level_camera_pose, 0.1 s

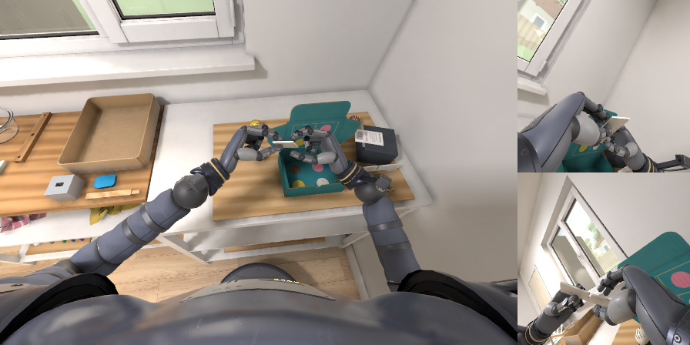R 94 401 319, -100 -1 3, 4 -47 88, 24, tips 15 27 125, 24 66 125, 7 66 125, -10 41 63, -22 40 57. L 43 365 297, 98 14 11, 3 47 -88, 0, tips 15 -39 124, 25 -51 125, 6 -53 125, -10 -42 56, -22 -42 51. Base. Camera 638, 0 86 51, 100 0 0
R523600330400499503504453588024t500500500i500500500m500500500r500500500l500500500 L511591324598514511503547412000t500500500i500500500m500500500r500500500l500500500 B500500500

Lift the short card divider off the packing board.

R524600330i500501500m499501500r500500501l500500501 Lt502483494i497509496m500506497l501501500
